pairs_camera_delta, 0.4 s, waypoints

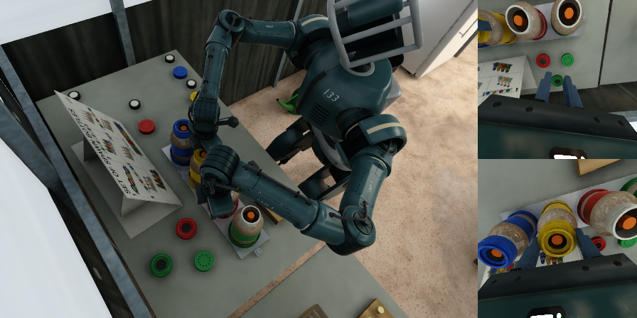R -106 -15 971, -11 51 85, 58 73 -36, 64. L -60 118 760, -12 52 85, 28 84 -47, 23. Base. Camera 996, 12 -52 -85

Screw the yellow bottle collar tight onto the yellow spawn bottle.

R: position x=-1 y=+5 z=+9 rotation rx=-1.9 ry=+7.9 rz=+13.1 grip=-15 | L: position x=+0 y=+0 z=+0 rotation rx=+0.1 ry=+0.0 rz=+0.0 | base forward=+0 left=+0 turn_left=+0.0
